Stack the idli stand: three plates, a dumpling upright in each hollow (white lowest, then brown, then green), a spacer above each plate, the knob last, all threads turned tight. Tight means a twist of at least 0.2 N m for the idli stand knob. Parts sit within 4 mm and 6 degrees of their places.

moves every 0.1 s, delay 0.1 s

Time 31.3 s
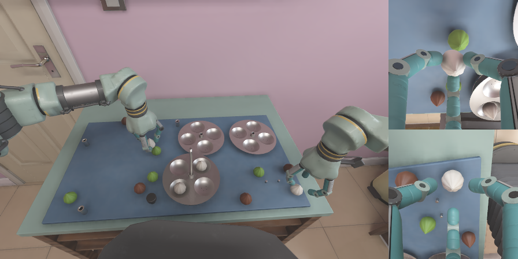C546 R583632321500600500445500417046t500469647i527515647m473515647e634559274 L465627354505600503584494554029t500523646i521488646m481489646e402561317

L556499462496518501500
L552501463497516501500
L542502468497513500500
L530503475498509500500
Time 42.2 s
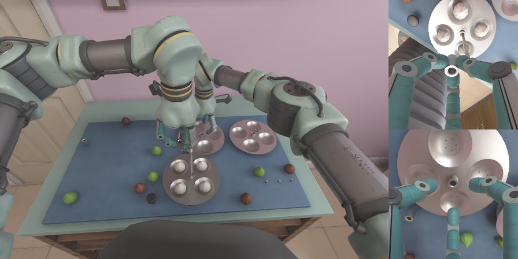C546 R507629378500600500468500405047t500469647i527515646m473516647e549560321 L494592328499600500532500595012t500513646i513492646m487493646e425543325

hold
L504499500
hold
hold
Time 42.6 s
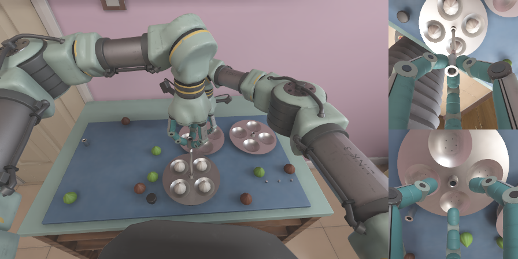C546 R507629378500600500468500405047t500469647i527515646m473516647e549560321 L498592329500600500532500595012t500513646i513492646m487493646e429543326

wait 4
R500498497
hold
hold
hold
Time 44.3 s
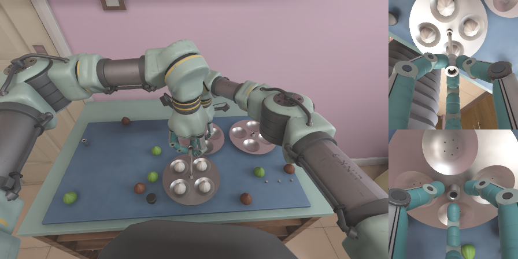C546 R507639378500600500468500405027t500480647i519511646m482511647e546566320 L498604329510599503532494595013t500513647i514492646m487492647e421557324

R501499498t500505500i496498500m504497500 L496535498504500476500e454565474
Rt500505500i496498500m505497500 L497535498504500477500
Rt500505500i496497500m505497500 L497535498504500480500
Rt500506500i496497500m505497500 L498535498503500485500t500496498m507503497
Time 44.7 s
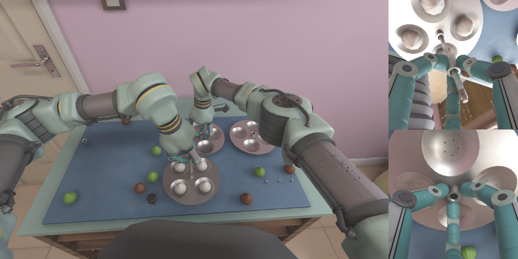C546 R507639378500600500468500405016t500486647i515509647m486508647e546567320 L497616330536593507529482594013t500513647i513492646m487492647e407577316

Rt500502499i498499499m502499499 L499534498m506502497
Rt500505497i494497496m506497496 L500528498m507503497
Rt500506496i492496495m508496495 L501521499t500496498i496501498m506502497
Ri493496496 Lt500499499i499500499m502501499
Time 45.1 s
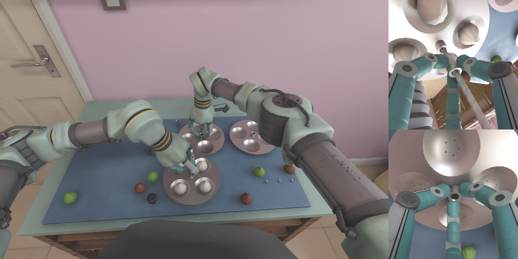C546 R507640378500600500468500405013t500487647i514509646m488507647e546567320 L497626330545589509526477594013t500513647i513493646m486492647e403586310

Rt500505497m507496496 Lt500501500i501500500m499500500
R501495497500499500500 L501498498t500502500i502499500m498499500
R501491497t500505498 L500495498t500501500i501499500m499499500
R501483497500498500500 L497487498t500502500i502499500m499499500
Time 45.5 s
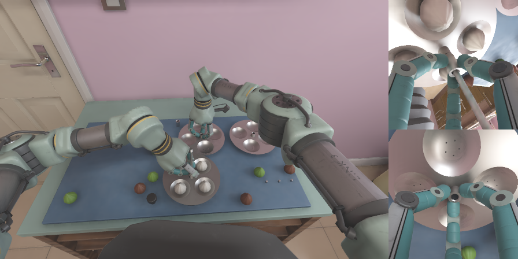C546 R507639378500600500468500405013t500487646i514508646m488507646e546566320 L497628329545589509526477594017t500515647i515492646m484492648e403587310

R501474497500497500500 L492480498t500507500i506496501m495497500
R501461496500494500500 L477478501500498501500t500515500i513492501m488493499
R501449495500492500500 L463482506500494502500i511494500
R500437493500490500500 L452490519500489503500i507496500m493495499
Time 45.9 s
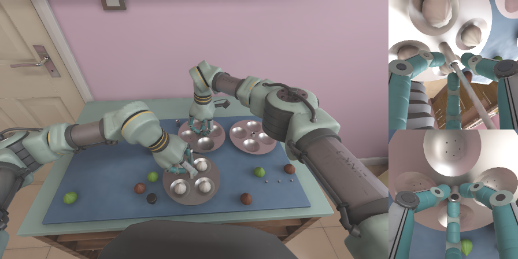C546 R507631378500600500472500404013t500487647i514508646m488507646e549560321 L493623329545589509526477594036t500526647i523487647m478488647e398583308

R500430491500489500500 L450497531499485504500m497498500
R498427486500487500500 L451502541498481504500
R498429479500486500500 L454504545498479505500
R496435468500484500500 L455506547498479505500
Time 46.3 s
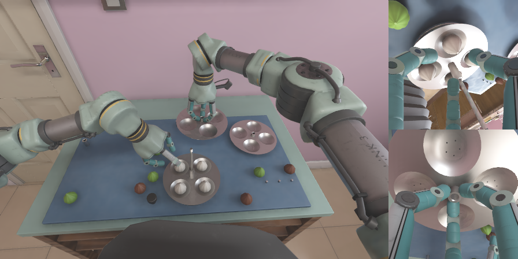C546 R506609375500600501485501401013t500487647i514508646m488507646e554545321 L477622340539591515510479597046t500531647i527485646m473484647e390579303

R494444456499482500500 L456506548498479505500
R491458444499482500500 L456507549497478505500
R489472435499482500500 L456506549497478505500
R488485429499484500500e523492496 L456507549497478505500
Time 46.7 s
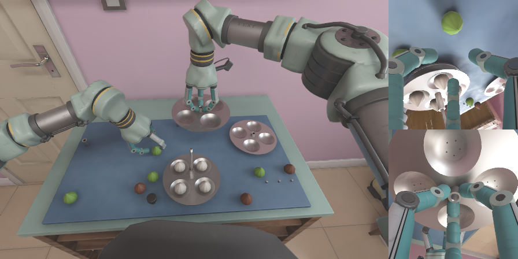C546 R504592361500600501504501400013t500487647i514508646m488507646e562533319 L462625356530593521488482598046t500531647i527485646m473484647e388577303

R488493429500485500500 L457507549497478505500
R490498434500488500500 L457507549497478505500
R491500442500490500500 L457506550496478504500
R493501455499493500500 L456506550496479504500
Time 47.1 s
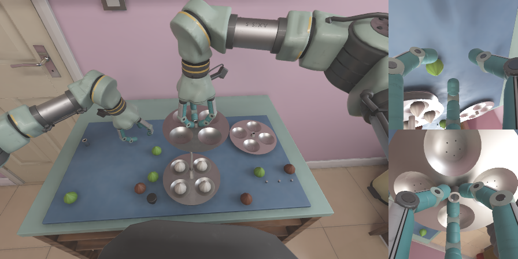C546 R500590340500600501521501402013t500487647i514508646m488507646e567532318 L447628373520595523465485593046t500531647i527485646m473484647e391575306

R494501467499495500500 L456506549496479504500
R497501480 L458506548496479503500
L461506545496480503500
L467504537497483502500
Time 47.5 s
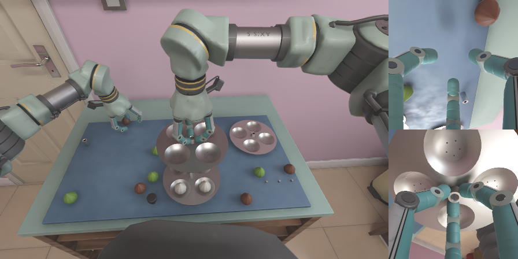C546 R498591330500600501526501403013t500487647i514508646m488507646e567532318 L434630387512597521447488584046t500531647i527485646m473484647e396574310

L476503527498488502500
L486500515499493502500
L494499506500496501500
hold
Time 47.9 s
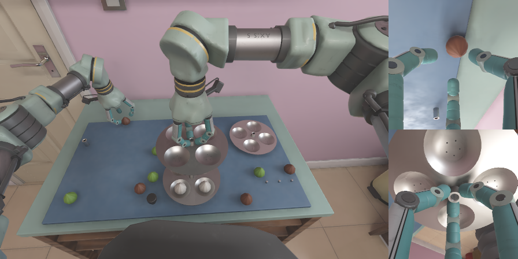C546 R498591329500600500526500403013t500487647i514508646m488507646e567533318 L425632397508598519435490575046t500531647i527485646m473484647e406571316

hold
hold
hold
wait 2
L502497498
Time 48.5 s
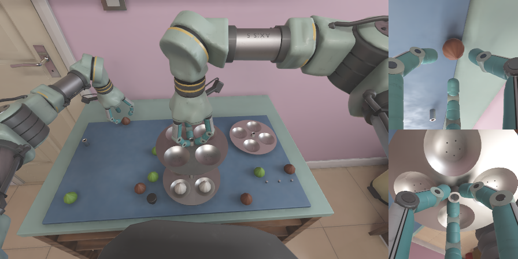C546 R498591329500600500526500403013t500487647i514508646m488507646e567533318 L424632398507598520433490574046t500531647i527485646m473484647e406571317

hold
hold
L501498498
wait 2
R500503499500499500500 L501504500
R500509499501499500500 L501511503
R499514499501498500500 L501519504
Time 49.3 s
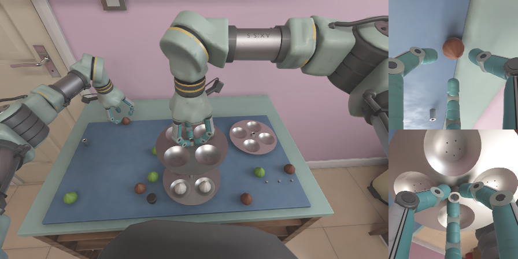C546 R498592329500600500526500404013t500487647i514508646m488507646e567533318 L424633399507598520433490574046t500531647i527485646m473484647e407572317

R500516499 L501523504
R500516499 L501520501
R501518499501499501500 L501515499t500495500i497502500m504502500
R502523498502500506500 L500508498t500494500i496502500m505503500
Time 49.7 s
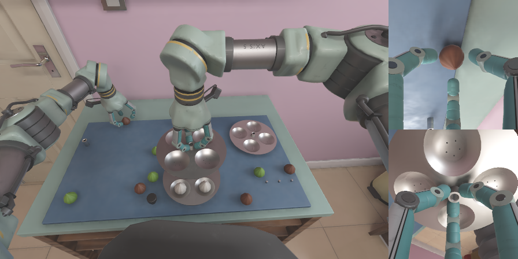C546 R497597329501600501528501404013t500487647i514508646m488507646e567536318 L424639400507598519433490574046t500531647i527485646m473484647e411574318

R503528498503500510500 Lt500494500i496502500
R504533498503500515500i494495497m506497497 L501501498t500494500i496502500m505503500
R504535498503500517500 L502499498t500494500i496502500m505503500
R504536498504500518500 Lt500494500i496502500m505503500
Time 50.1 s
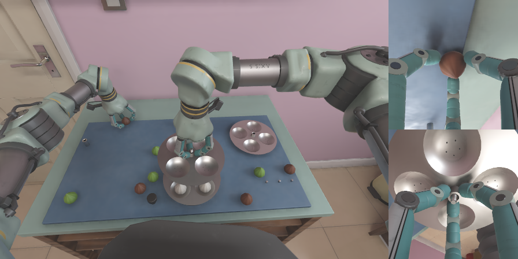C546 R498607329490599504528507404013t500487647i514508646m488507646e575549319 L424642400507598520433490574033t500523647i522487646m478488647e412576318

R504536497504500517500 Lt500497499i498501500m502501499
R504532497504500516500 Lt500495497i494503497m506504497
R503527497503500513500t500506497i493497497 Lt500494497i493504497m508505496
R503519498502500510500 Lt500494497
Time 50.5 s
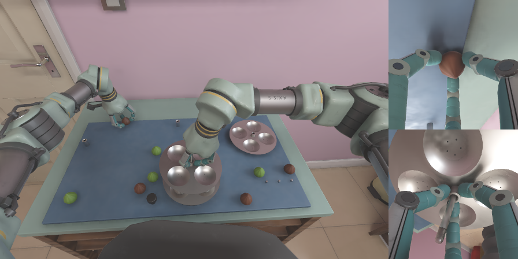C546 R498617329473596507526515405013t500487647i514507646m488507646e583560316 L424642400507598520433490574031t500521647i521487647m479488647e412576318

R502513498501500506500t500505498i495499499m505498498
Rt500502499i499499500m502500499
Rt500499500i501500501m500501500
R500499498t500498500i503501500m499501500 L501495497
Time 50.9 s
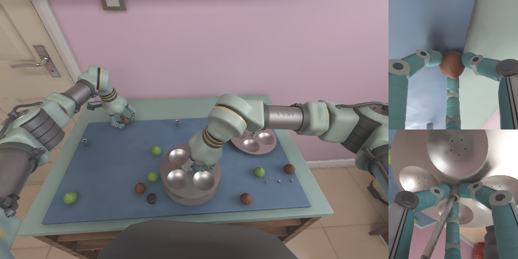C546 R498623329465593509524519405014t500486647i514507646m487507647e588568313 L424642400507598520433490574029t500521646i521488646m480488647e412576318

R501495499t500500499i501500500m501500499 L502491496
R506488498t500500499i503501500m500501499 L507483491499500501500
R513481496500501499500t500493500i507504501m495503500 L516476483498499501500
R530479491499503497500t500483500i514509501m486509500 L528472472496498501500
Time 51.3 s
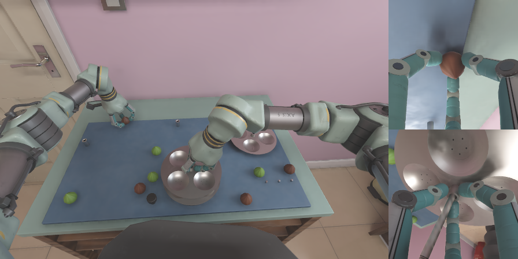C546 R499621329465593509524518405017t500484647i516508646m486508646e590566313 L425639399507598519433490574029t500521646i521488646m480488646e409574317

R546482486498506495500t500485500i511508501m487508500 L539470461495497500500
R559491482497509491500i506505500m492505500 L546472454495497500500
R563502478496511489500t500498500m497502500 L549475450494497500500
R562513475495513486500 L550477449494497501500
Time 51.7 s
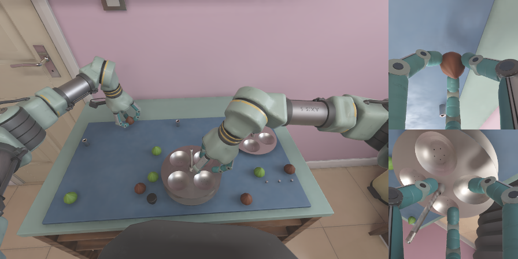C546 R511616326469595509520516403046t500469647i527515647m474515646e598562310 L435632390506599515432493573029t500520646i521488646m481489646e404572315

R559522473494515484500 L550478449494497501500
R555528474493516484500 L550479450494497500500
R548531476492515485500 L550479450494497500500
R536529481493513487500 L550480449493497500500
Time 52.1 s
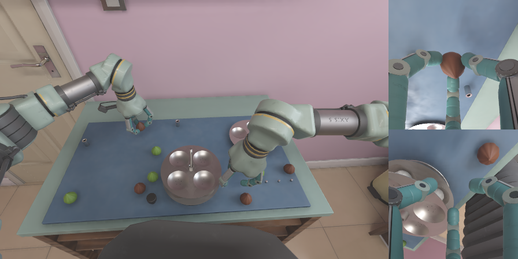C546 R532624317489599506504507400047t500469647i527516646m473515647e609561303 L453624372504599509429497570028t500520646i521488646m481489646e402569315

R524524487494510490500 L550480449493497500500
R512515493 L550483449494497500500
R505507497 L551485450494497500500i494504497m506503498e527505512
L550489451495497500500e530508512
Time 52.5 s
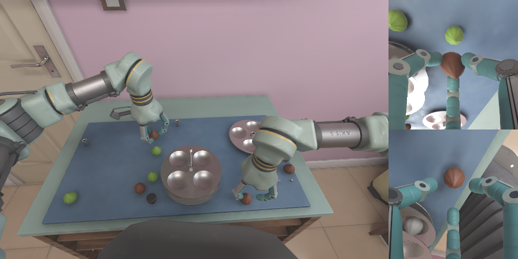C546 R540631313499600501494501400047t500469647i527516646m473515647e610563302 L469618355504600503426501568028t500520646i521488646m481489646e408568319

L548493453495498500500e533509512
L541497461
L531500470497499500500
L519501482
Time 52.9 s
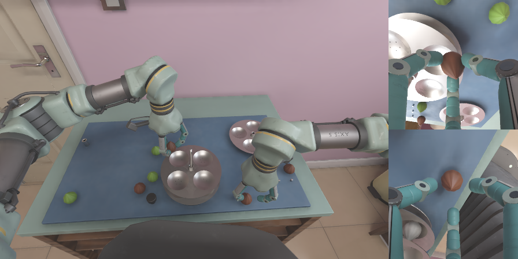C546 R541632313500600500494500400047t500469647i527516646m473515647e609563302 L484616341503600498425504566028t500520646i521489646m481488647e417570322

hold
R499499499
Lt500496499m506505497
L499499499500500499500
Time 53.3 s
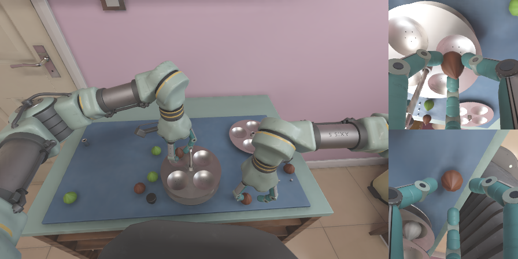C546 R541632313500600500494500400047t500469647i527516646m473515647e609563302 L487617338503600497424505565028t500520646i520489646m481488647e419571322

hold
hold
hold
hold
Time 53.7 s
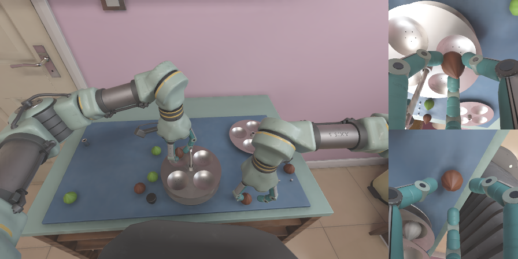C546 R541632313500600500494500400047t500469647i527516646m473515647e609563302 L487617338504600497424505565028t500521647i520489646m481489646e418572322

R499499500 L498499500
hold
hold
L499499499
R499499499
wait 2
R499505499 L500508500
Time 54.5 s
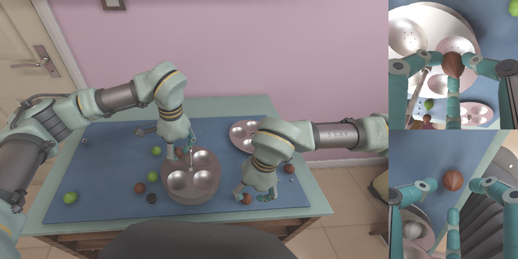C546 R540632313500600500494500400047t500469647i527516646m473515647e609564302 L487617338504600497424505565028t500521647i520489646m481489646e418572322

R499512499 L501517502
R499520499 L501523502
R499523500 L500521500
R499521500 L498513498
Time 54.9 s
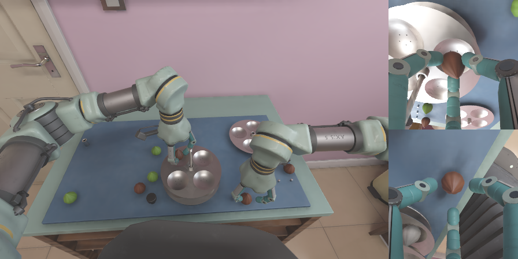C546 R540636313500600500494500400047t500469647i527516646m473515647e609567302 L487622339504600497424505565028t500521647i520489646m481489646e418575321

R499516499t500505499i497498500m503498500 L497506496t500495498i494502498
R500509499t500506499i496498500m504498500 L497499497
R500504499t500506500m504498500 L498495497
R500501499t500504500i496498500m504498500 L500495499
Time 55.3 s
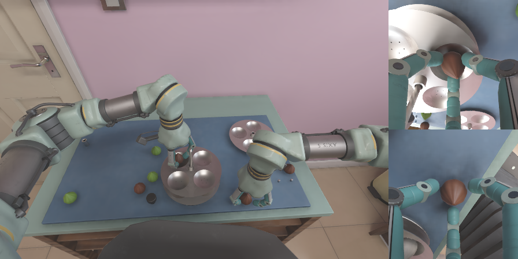C546 R540642313500600500494500400039t500473646i524514646m476514647e608570302 L487625338504600497424505565028t500521647i520488646m481489646e417576321

Rt500504500i496498500m504498500 L501496500t500496499i496502499m504503498
Rt500505500i496498500m504498500 L501497500t500499500i499501500m502501500
Rt500502500i496498500m504497500 L501497500t500501500i501500500m499500500
Rt500502499i497498499m504498499 L500496499t500502500i502499500m498499500
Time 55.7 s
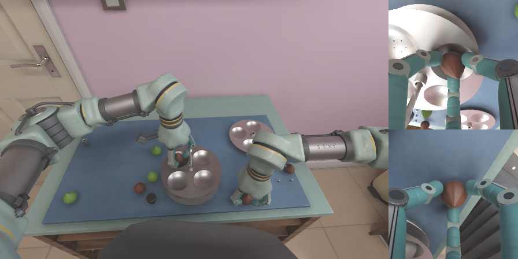C546 R540642313500600500494500400032t500477647i521513647m479512647e608570302 L487624339504600497424505565029t500521647i521488646m480489647e418576321

Rt500505498i494496497m507496497 L499494500t500503500i503498500m497498500
L497487501t500504500i504498500m496498500
Rt500505498 L492480505500501500500t500508500i505497500m494496500
L478477510500504501500i503498500
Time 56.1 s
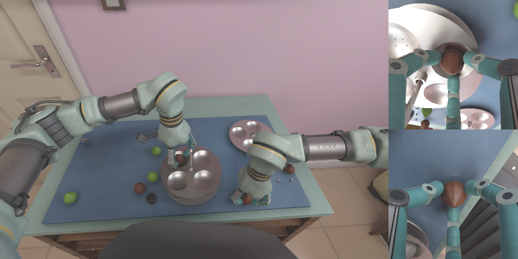C546 R540642313500600500494500400031t500477647i520512646m480512647e608570302 L486622339504600497424505565037t500525647i524486646m477487647e417574321

L463479512501507501500
R499497499 L450487501501511501500m499499500
R499493499 L445497485502515501500
R499484499500501500500 L448510468502517501500
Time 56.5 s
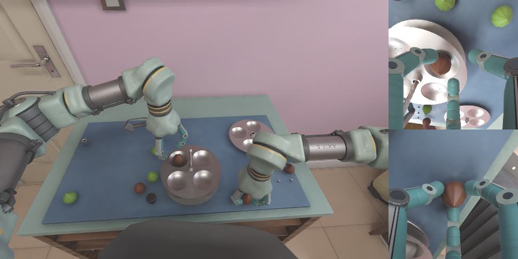C546 R540642313500600500494500400030t500478646i520512646m480511647e608570302 L475616342503600497430504571046t500531647i526485646m473485647e406568318

R498474499 L454520458502518502500
R493461499501503500500 L462529454501517502500
R486452498501503501500 L470533457501517502500
R473449498501504501500 L479533466501514501500
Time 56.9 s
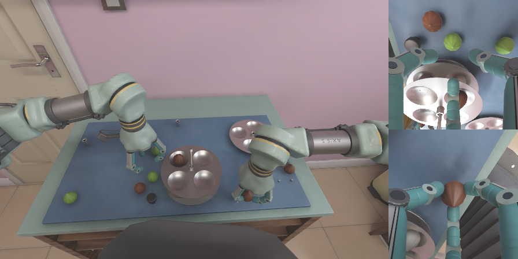C546 R539633314499600501492501400030t500478646i520512646m480511646e608564304 L460623329501600499445501584046t500531647i526485646m473485647e392571308

R462453498501505502500 L487528477501511501500
R451463500501505502500 L493517488
R445472503501505502500
R445483510501505501500
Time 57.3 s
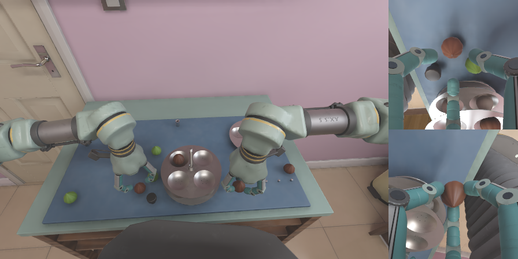C546 R527619314498600502487502401030t500478646i520512646m480511646e596558311 L456631322500600500455500589046t500531647i527485646m473485647e388575304

R448491515501505501500
R459498518 L501499498
R470501516501502501500
R484501510
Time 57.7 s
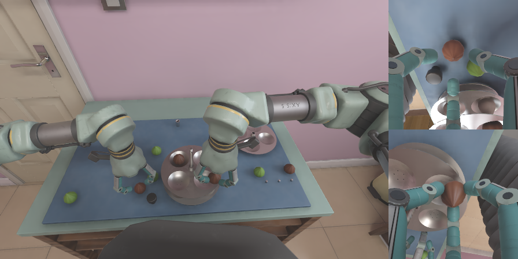C546 R512616317497600503482502402029t500478646i520512646m480511646e584557316 L456632322500600500456500590046t500531647i527485646m473485647e388575304

hold
R499499501
hold
hold
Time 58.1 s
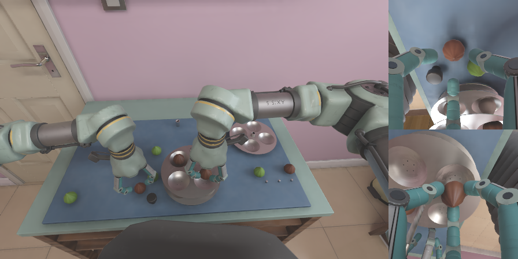C546 R508617320497600504482503402029t500478646i520512646m481511646e580558318 L456632322500600500455500590046t500531647i527485646m473485647e388575304

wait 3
R502499498
L502498499
hold
hold
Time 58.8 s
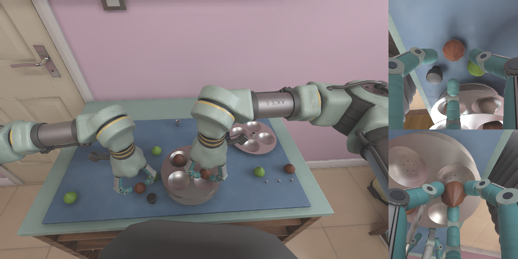C546 R508617320496600504482503402029t500478646i520512646m481511646e580558318 L456632322500600500455500590046t500531647i527485646m473485647e388575304

hold
R501499499
hold
R501504499 L500503499
R501514498 L500509500
R501521497 L499516500
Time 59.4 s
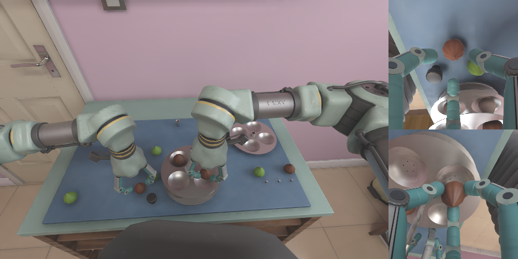C546 R508618320496600504482503402029t500478646i520512646m481511646e580559318 L456632322500600500456500590046t500531647i527485646m473485647e388576304

R501523497 L499522500
R501517499 L500522499
R502510501 L500519498
R503502501 L501512499t500494500i496502500m504502500
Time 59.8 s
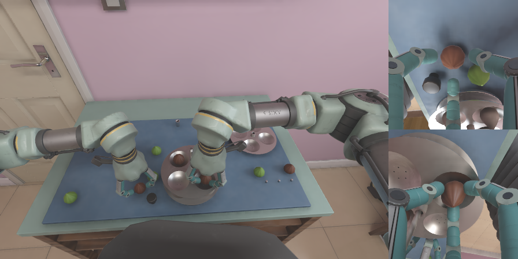C546 R508624320497600503482503402029t500478646i520511646m481511646e580563317 L456638322500600500455500590046t500531647i527485646m473485647e388579303

R503497500 L501507499
R502495499 Lt500494499m504502500
R500496498 Lt500494499i496502500m504503500
Rt500502499i497499499m503498499 Lt500495500i497502500m504503500
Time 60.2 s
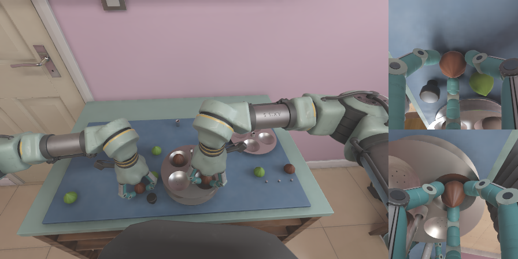C546 R509624321497600504482503402029t500478646i520511646m481511646e581563317 L456642322500600500455500590036t500525647i523486646m477487647e389581302

R499498498t500499500i499500500m500500501 Lt500496500i496502500m504503500
R500497498t500498500i501501500m499501500 Lt500499499i498502499m503501499
R501495498t500497500i503501500m498502500 Lt500496498i494504498m507504497
R503490497t500497500i504502500m497502499 Lt500495498i493504497
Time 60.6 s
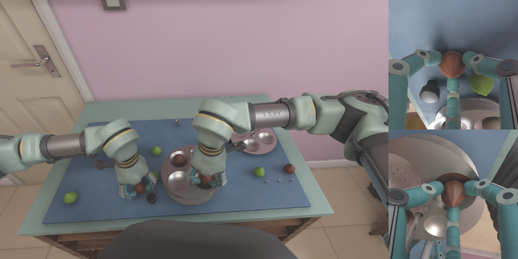C546 R508624320497600504482503402031t500477646i520512646m479512647e580563317 L456642322500600500455500590032t500522647i522487647m478488647e389581302

R505483495t500494500i506503500m494503500 Lt500494498m507504497
R515480492500501500500t500494500
R530482488
R547489491500502500500i501501501m498501500 L501497499
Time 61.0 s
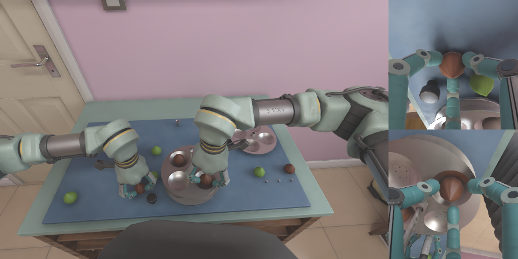C546 R511619319497600504481503402044t500470646i526515646m474515647e584559316 L456642322500600500455500590030t500522646i521488646m480488646e389581302

R559498499499503500500 L501495499
R564506509499504499500 L501488499500501500500
R565510516499504499500 L502479498
R565513520499503499500 L505467497501502500500
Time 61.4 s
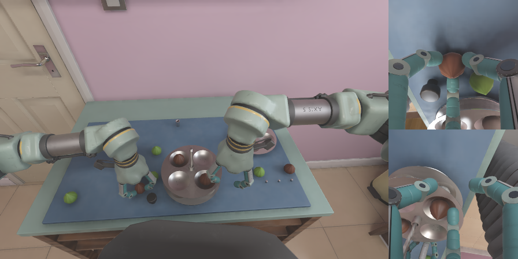C546 R528619319497600503478502402046t500469646i527515647m473515647e602558308 L456640322500600500456500590030t500521646i521488646m480488646e388579303

R564513522499503499500 L512455493501503499500
R564514523499503499500 L522450488502504499500
R564514523499504499500 L533452482501504499500
R564514524499504499500 L544459479502505499500
